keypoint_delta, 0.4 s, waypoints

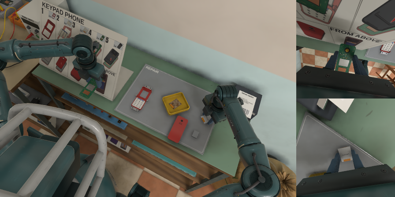R 305 804 365, 1 100 1, 35 1 -94, 35. L -185 722 478, 0 100 0, 89 0 -46, 44. Base. Camera 826, 5 87 49, 100 -6 0

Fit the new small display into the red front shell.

R460469516496500491502500506 L500500500492500504508500496 B500500500
